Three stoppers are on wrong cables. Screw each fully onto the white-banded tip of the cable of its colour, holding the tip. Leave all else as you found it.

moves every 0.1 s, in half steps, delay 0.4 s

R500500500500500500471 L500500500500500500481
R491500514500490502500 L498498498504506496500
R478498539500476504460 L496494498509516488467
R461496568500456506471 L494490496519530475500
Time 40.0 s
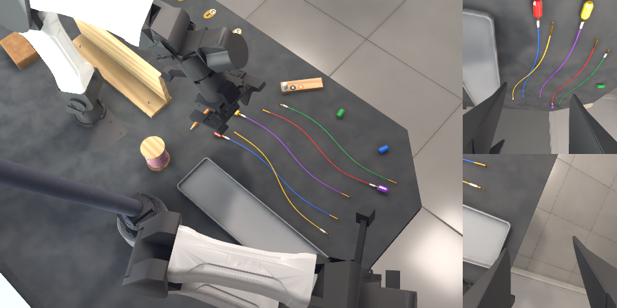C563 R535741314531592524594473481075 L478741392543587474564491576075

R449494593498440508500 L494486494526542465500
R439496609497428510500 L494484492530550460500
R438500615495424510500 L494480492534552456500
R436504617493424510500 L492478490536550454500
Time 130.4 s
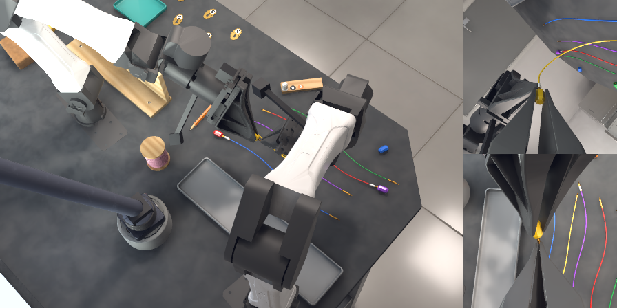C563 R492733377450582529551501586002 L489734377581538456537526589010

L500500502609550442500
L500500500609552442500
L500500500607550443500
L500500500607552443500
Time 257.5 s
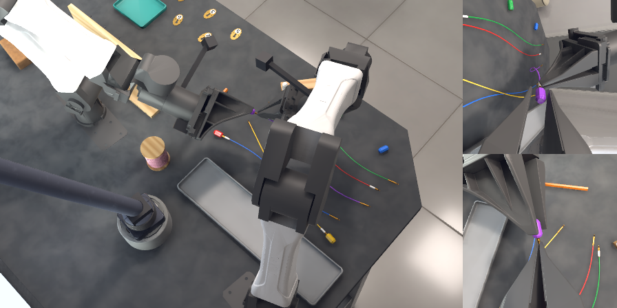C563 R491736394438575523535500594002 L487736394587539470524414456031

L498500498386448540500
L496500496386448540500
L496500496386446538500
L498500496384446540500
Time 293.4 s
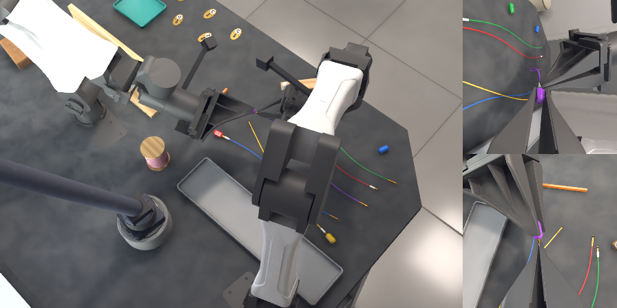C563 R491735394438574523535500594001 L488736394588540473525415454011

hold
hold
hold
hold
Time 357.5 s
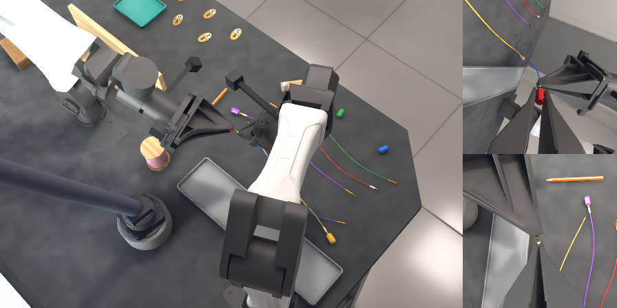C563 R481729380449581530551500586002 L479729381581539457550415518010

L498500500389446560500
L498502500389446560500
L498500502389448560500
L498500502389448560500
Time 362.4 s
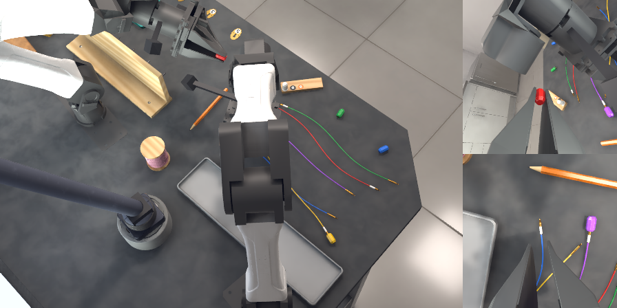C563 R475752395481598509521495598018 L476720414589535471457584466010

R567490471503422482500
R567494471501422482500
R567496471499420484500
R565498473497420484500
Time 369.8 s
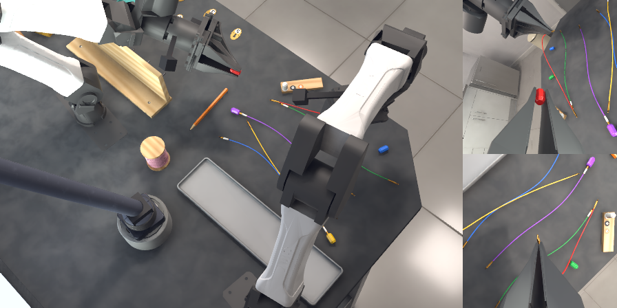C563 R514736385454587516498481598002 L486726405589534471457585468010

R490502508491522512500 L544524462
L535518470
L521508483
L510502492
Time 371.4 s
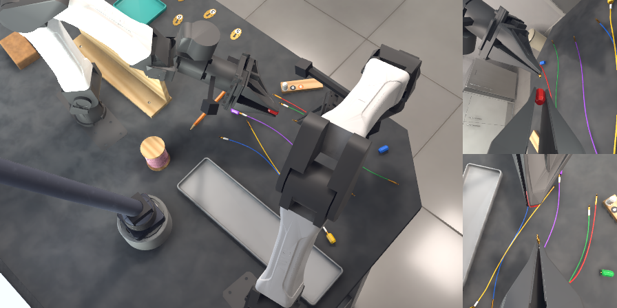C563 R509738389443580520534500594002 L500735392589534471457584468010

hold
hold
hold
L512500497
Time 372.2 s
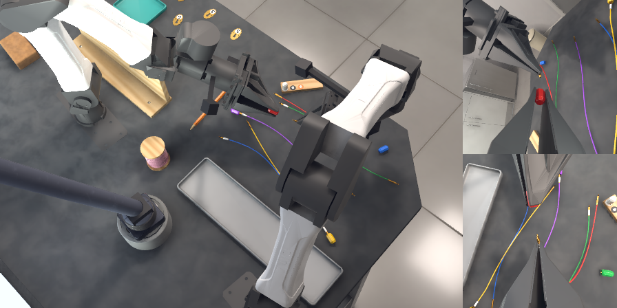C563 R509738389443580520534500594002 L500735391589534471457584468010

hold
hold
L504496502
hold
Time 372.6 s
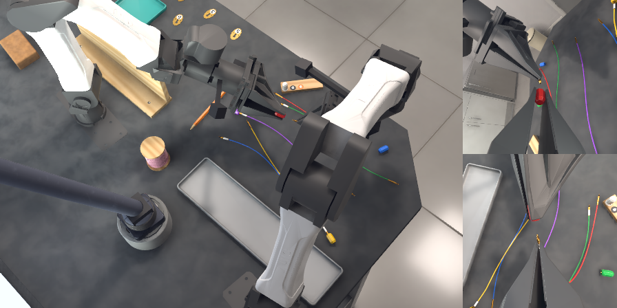C563 R509738389443580520534500594002 L504736390589535471457584468010

L506498500498500494500
L506498500496500490500
L506500498495502486500
L506500498495502486500
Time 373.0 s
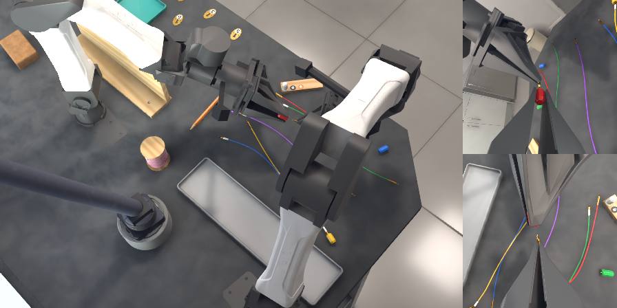C563 R509738389443580520534500594002 L504736389589535471457584468010

L504500498496502490500
hold
hold
hold
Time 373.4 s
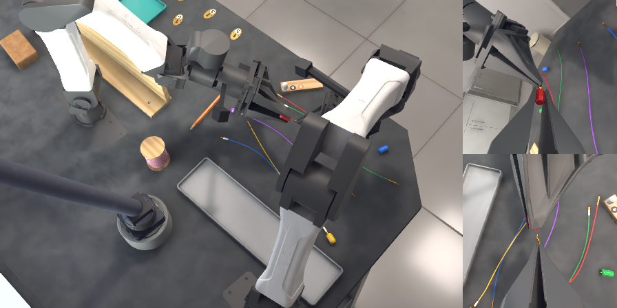C563 R509738389443580520534500594002 L505737389591527470463587466010

hold
L502500500
hold
L502500500
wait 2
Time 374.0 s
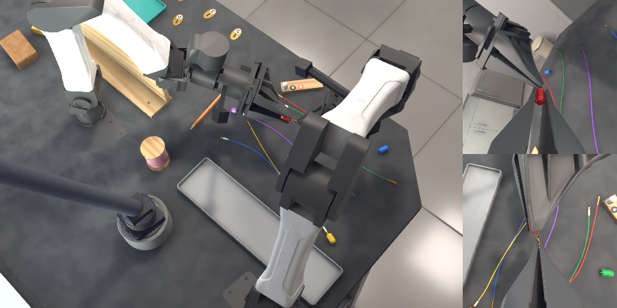C563 R509738389443580520534500594002 L506737389592526470464587466010

hold
L502496498
L504496498
L506496498
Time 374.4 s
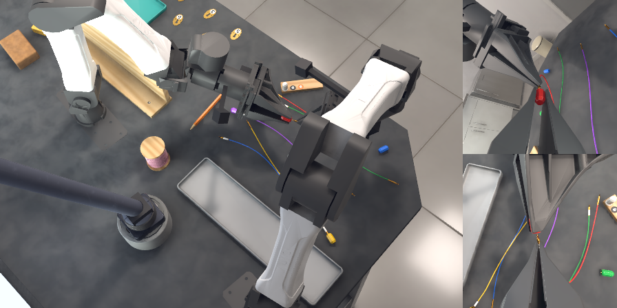C563 R509738389443580520534500594002 L506737389592527470464587466010

L508496498
hold
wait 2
L502498500
L502500498
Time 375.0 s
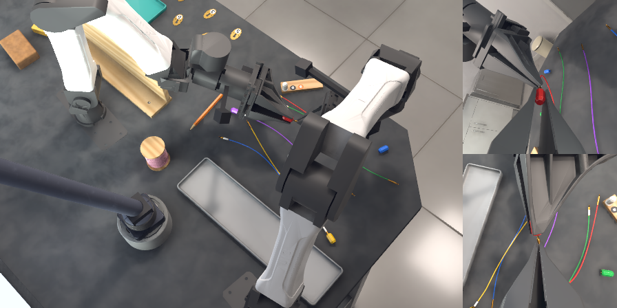C563 R509738389443580520534500594002 L507738389592526470464587466010

L502500498
L502500500
L502500500
hold
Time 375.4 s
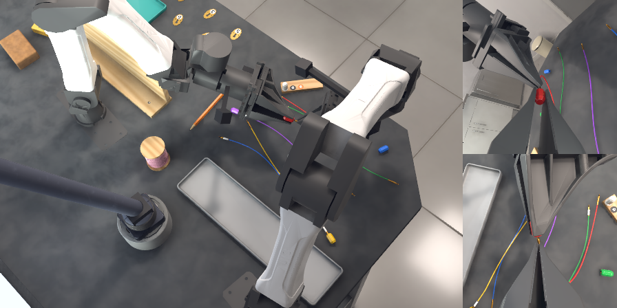C563 R510738389443580520534500594002 L507738389592526469464587466010

hold
L494498502
L486496505
L478496507
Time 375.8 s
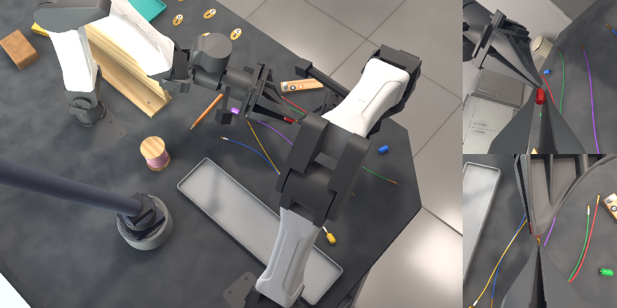C563 R510738389444580520534500594002 L507738389592526469464587466010

L476498507
hold
R506504498 L490504500
hold
hold
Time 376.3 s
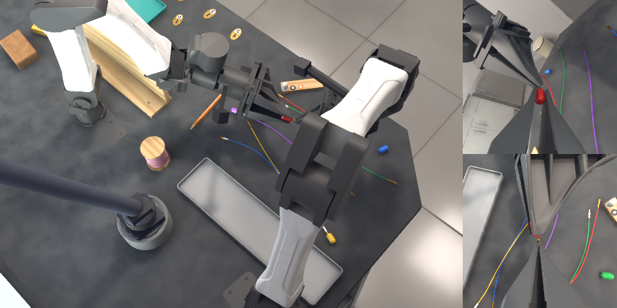C563 R508737390441578521534500594002 L505737390592525470465587466010

L498502498
L500502496
L502500496
L504498498
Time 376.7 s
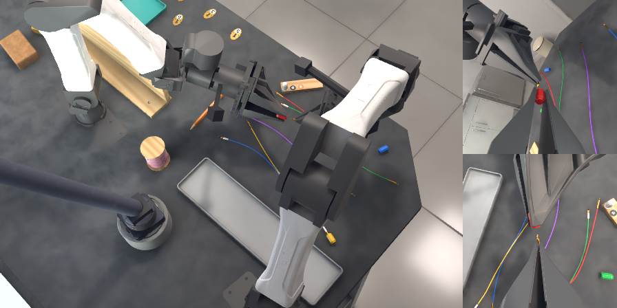C563 R509738389442579521534500594002 L503737390592525470465587465010

hold
hold
L500502498
hold
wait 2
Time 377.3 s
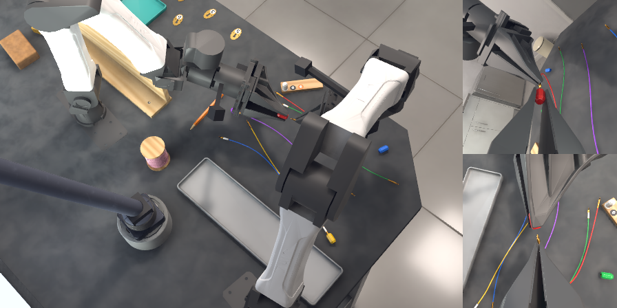C563 R509738389442579521534500594002 L504736390592525469465587466010

L502502498
L504502498
hold
L502502498
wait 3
L502504500
hold
L504504500
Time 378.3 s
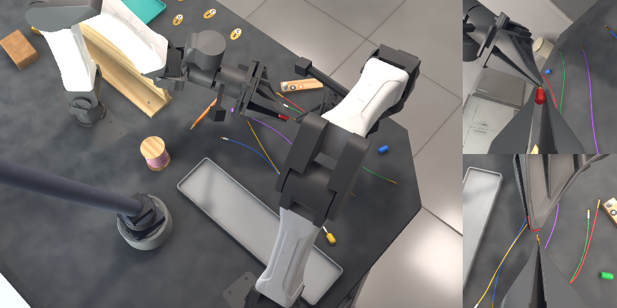C563 R509738389442579521534500594002 L504736389592525469465587466010

L504504500
hold
hold
hold
hold
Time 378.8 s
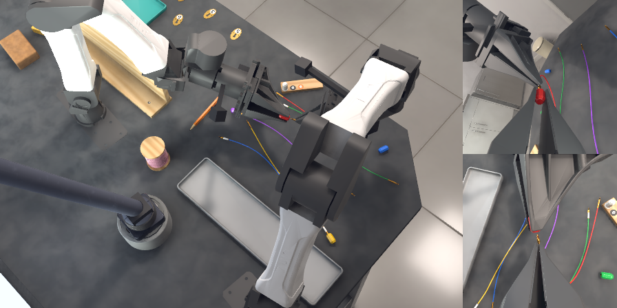C563 R509738389442579521534500594002 L505737389592526469464587466010

hold
L504498500
L504498502
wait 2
L502502500
L504504500
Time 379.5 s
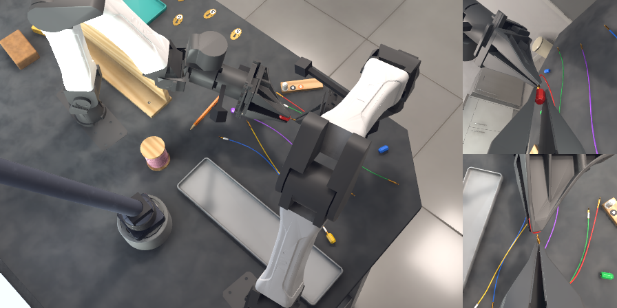C563 R509738389442579521534500594002 L505737389592525469464587466010

L508504500
L508504500
L506502500
hold
hold
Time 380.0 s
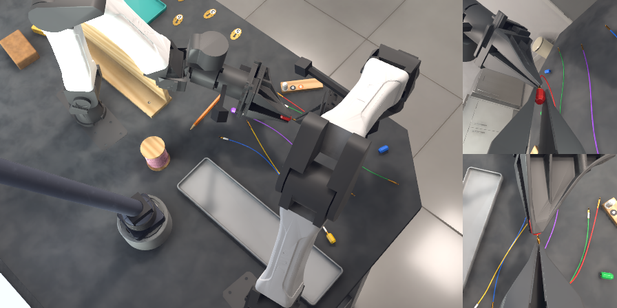C563 R509738389442579521534500594002 L506737389592526469464587466010

L502500500502500510500
L502500500511506515500
L500500498548518504500
L500502496587534484500
L500502496613546468500
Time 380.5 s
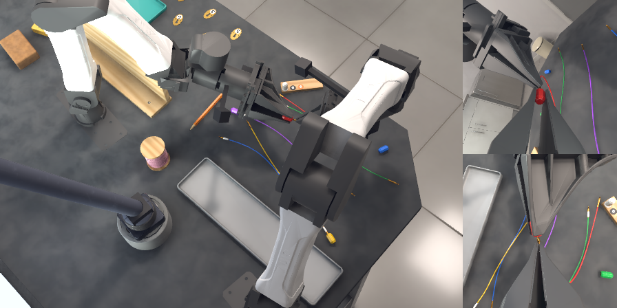C563 R509738389443579521534500594002 L506737389591527469463586466010

L498502498620550464500
L498502500622550464500
L496502500620548464500
L496502500622548464500
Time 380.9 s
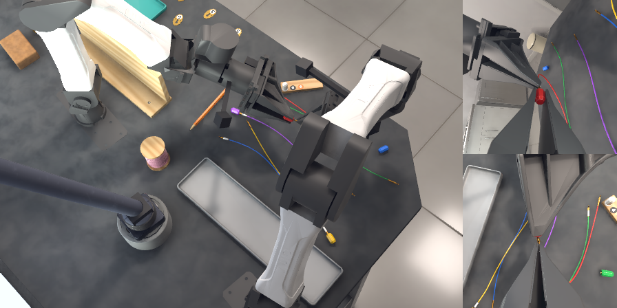C563 R509738389443579521534500594002 L507737389588535469464593505010

L496502502622548464500
L498504502620548466500
L498504500622550464500
L498504500622550464500
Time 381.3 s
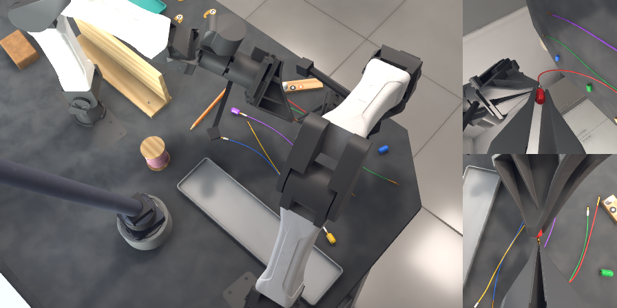C563 R509738389442579521534500594002 L506737389587538469500563577010

L498502502622550464500
L498502500622550464500
L498502498622550464500
L498502498622550464500
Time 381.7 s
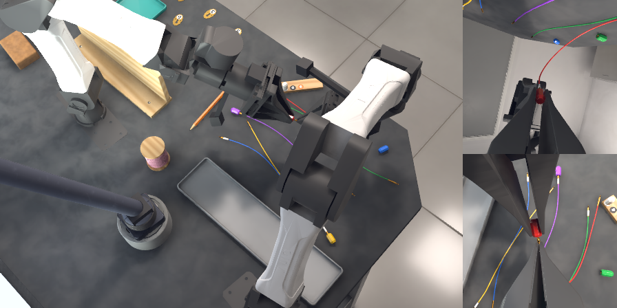C563 R509738389443579521534501594002 L506738389588539473535487593010

L498502498622552464500
L498502498622552464500
L500502498614550466500
L500502498579534476500
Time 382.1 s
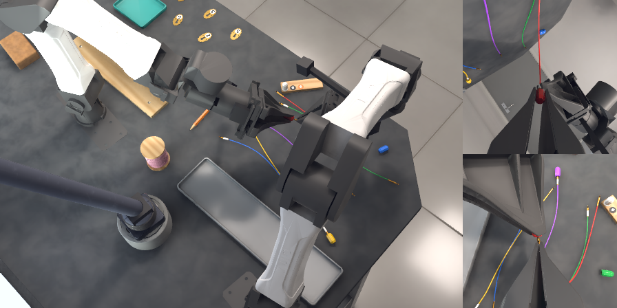C563 R509738389442579521535501594002 L506738389589538476545420540010

L498504494538518490500
L498504496
hold
hold
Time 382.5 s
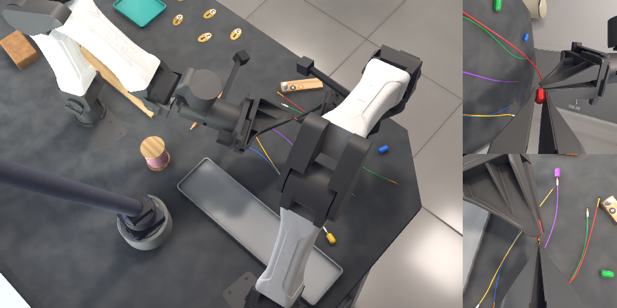C563 R509737390442579521535501594002 L506737390591535476524411462010

L496502498
L492500498
L488498501
L488500501
hold
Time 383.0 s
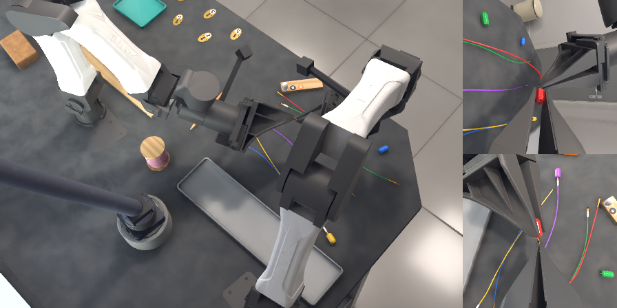C563 R509737389442578521535501594002 L506737390591534476521414453010

L494504500
L496504500
hold
hold
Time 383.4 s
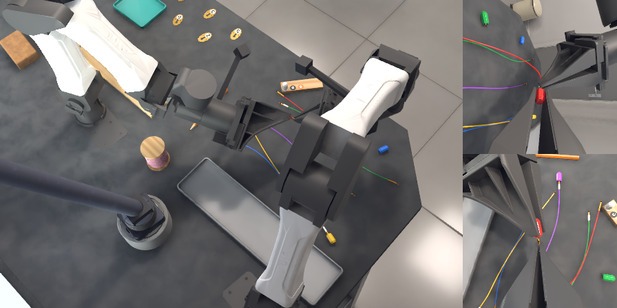C563 R508737390440577521535501594002 L505736390591534475520414454010

L504508498
L510510496
hold
hold
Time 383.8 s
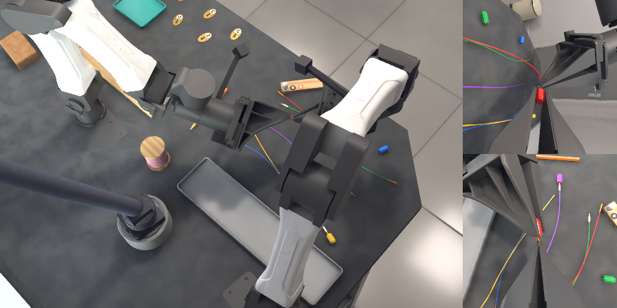C563 R508737390440577521535501594002 L505736390591534475520414454010

hold
L500500500500500500500
hold
hold
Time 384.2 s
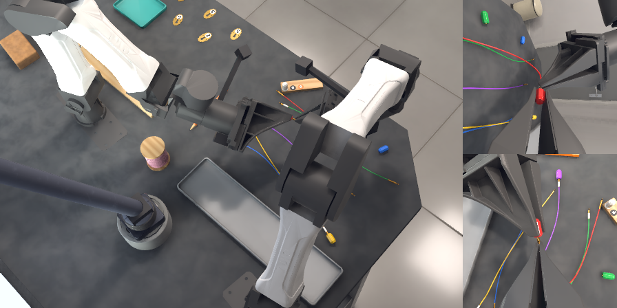C563 R509737389441578521535501594002 L506737390591535475520414453010

hold
L500500500500500500509
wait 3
L500500500498500500516
L500502498466488510500
L498504496423474522500
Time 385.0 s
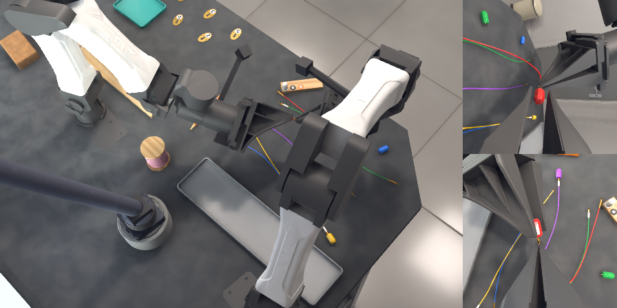C563 R509738389442579521535501594002 L506737390591535476520414454019

L498502498393462531500
L498500498382458536500
L498498496382458536500
L496498496380456538500
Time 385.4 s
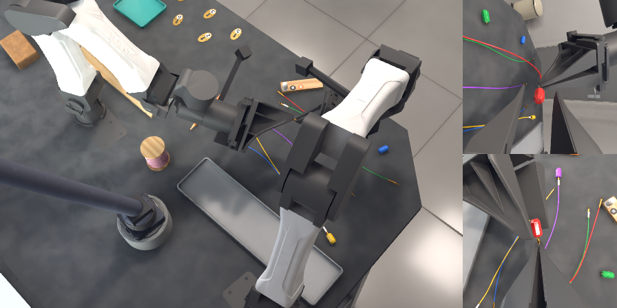C563 R509738389442579521535501594002 L506737389590535475525410466035

L496498498380456538500
L498498498382456538500
L498498498382454538500
L498496498382454538500
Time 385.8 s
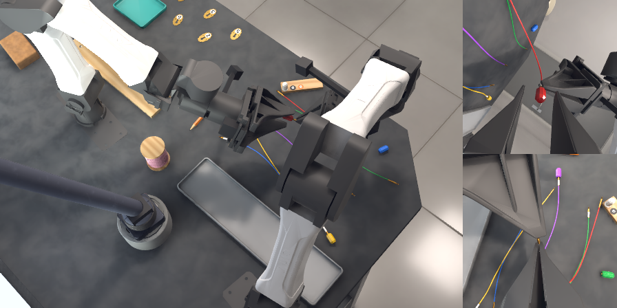C563 R509738389442579521535501594002 L506737389590535473544422544035

L500496498382454538500
L500496498382454538500
L500498498382452540500
L500496498382452538500
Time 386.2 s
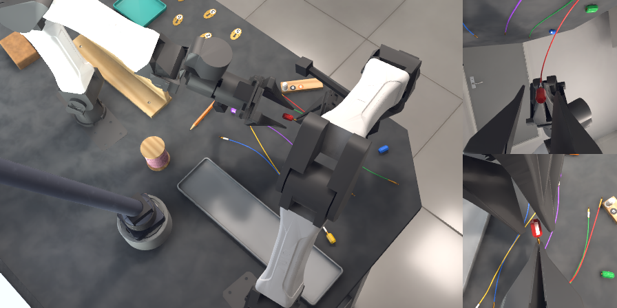C563 R509738389442579521535501594002 L505737389589536472531499595035

L502498500382452538500
L502498502382452536500
L502496502382452536500
L502496502384452536474
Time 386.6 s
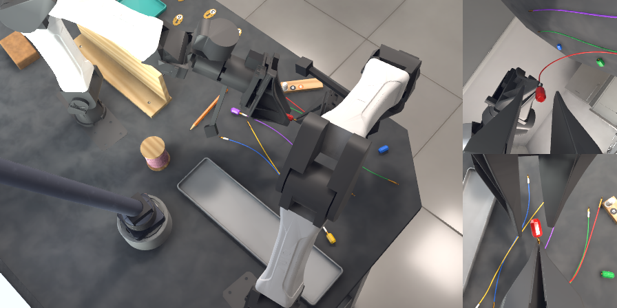C563 R509738389442579521535501594002 L505737389589537472494570571035

L500496502415466526500
L500498502459484512500
L500498498486496503497
L500498498
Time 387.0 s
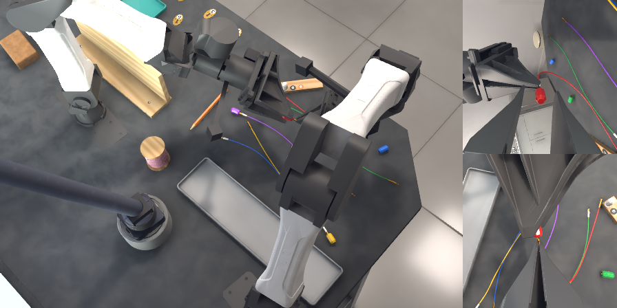C563 R509738389442579521535501594002 L505736389589537472464593507033

L500498500498500500497
L500498498502502498500
L500498498533516488500
L500498498575532476500
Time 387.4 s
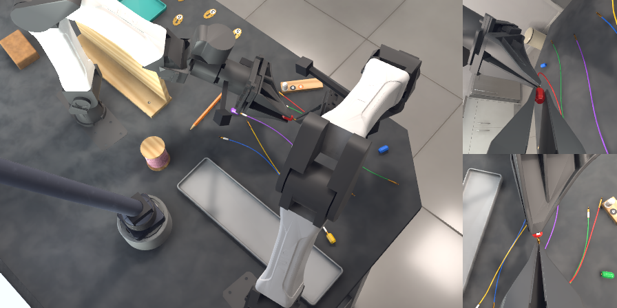C563 R509737389442579521535501594002 L505736389589537472457587478011

L500500496604544467500
L500500498614548462500
L500500500616548462500
L500500500618548462500
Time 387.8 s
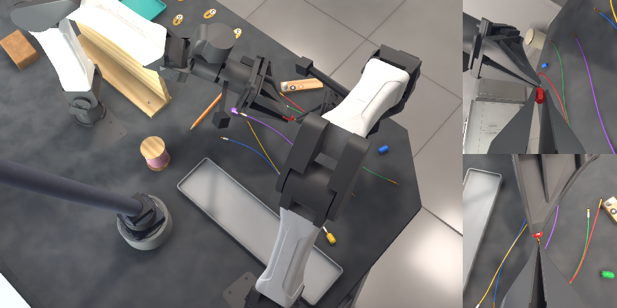C563 R509737389442579521535501594002 L505736389589537471465593510010

L500500500618548462500
L500498500616548462500
L500498502616548462500
L500500502616548462500
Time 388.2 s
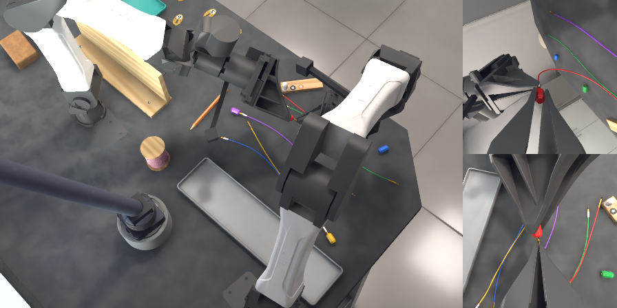C563 R509738389442579521535501594002 L505737389588537471500562579010

L500498500618548462500
L500498500618548462500
L502498500616550462500
L502498500616550462500
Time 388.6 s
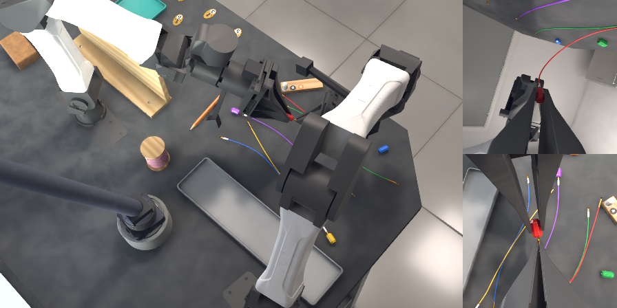C563 R509738389442579521535501594002 L505737389588537471532498595010

L502498498616550462500
L500498498618550460500
L500498498618552462500
L500498498614550464500
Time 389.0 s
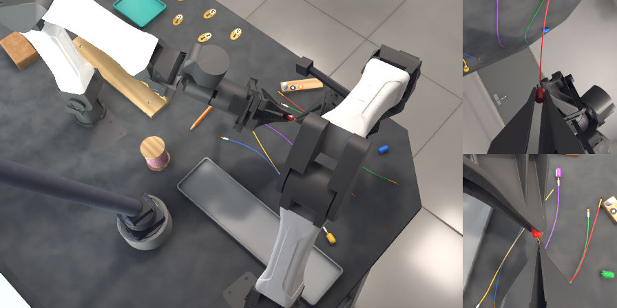C563 R509737389442579521535501594002 L505737390589537472546422543010

L500500496583536474500
L500500494541520486500
hold
hold
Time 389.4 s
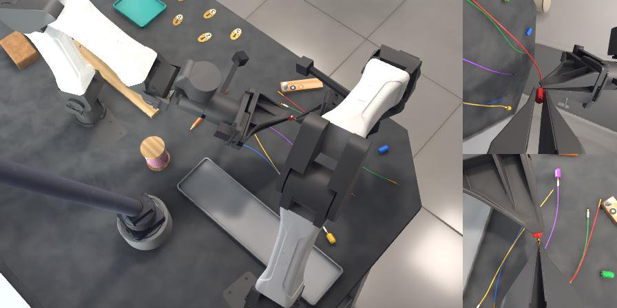C563 R509737389442578521535501594002 L505737390589537472529408472010

L500502496502502500509
hold
L500500496498502500517
L500500496466488510500
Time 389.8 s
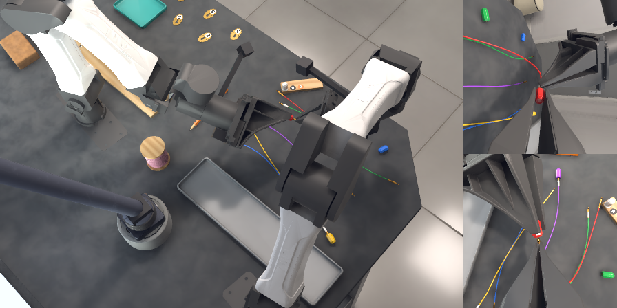C563 R509737389442578521535501594002 L505737390589536472521413455010

L500502496423470524500
L500500498394458533500
L498500498386454536500
L498500496382452538500
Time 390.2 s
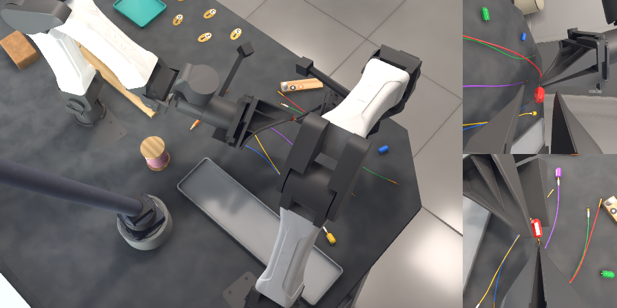C563 R509738389442579521535501594002 L505737390589536471523411460036

L498500496382452538500
L498500498380452538500
L498498498382454536500
L500498498382454536500
